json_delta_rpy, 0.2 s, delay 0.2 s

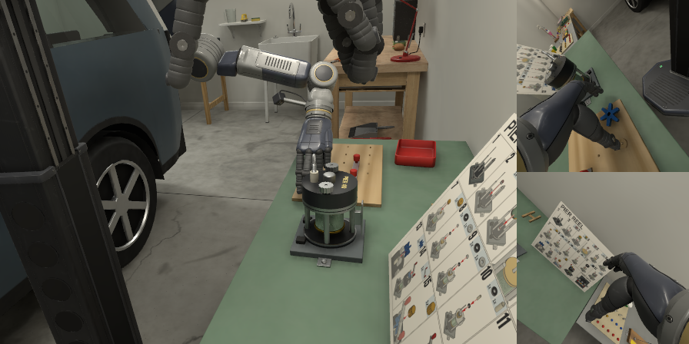R 369 -393 1248, 0 0 -100, 100 0 0, 96, tips 15 -12 123, 21 106 124, 4 106 125, -13 107 122, -28 104 102. L 409 152 897, 0 -3 -100, 23 97 -3, 96, tips 15 12 123, 24 -106 124, 6 -106 125, -10 -40 66, -22 -39 60. Base. Camera 389 -649 1288, -11 90 -42, 99 8 -8

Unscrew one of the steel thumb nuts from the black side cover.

{"left": {"position": {"x": 0.0, "y": -0.4, "z": 11.1}, "rotation": {"roll": 0.0, "pitch": 0.1, "yaw": -1.0}, "grip": 0.71, "thumb": {"thumb_x": 0.1, "thumb_y": -5.8, "thumb_z": 0.5}, "index": {"index_x": -0.1, "index_y": 6.1, "index_z": 0.0}, "middle": {"middle_x": 0.0, "middle_y": 6.0, "middle_z": 0.0}}}
